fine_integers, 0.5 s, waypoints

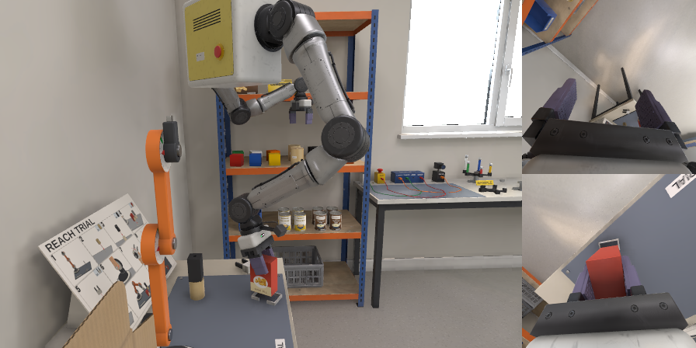R -118 -282 98, 12 -34 -93, -94 -33 0, 38. L 542 187 455, 0 0 -100, 0 -100 0, 94. Base. Camera -658 -903 536, 64 74 -21, 76 -65 -2
-11779,-28216,9832,23681,-16734,4395,3782,54235,18709,45457,-31413,0,4,9400,0,0,0

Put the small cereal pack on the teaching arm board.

-11305,-28891,8232,23676,-16737,4405,3203,54252,18667,45454,-31413,1,7,9400,2,6,0
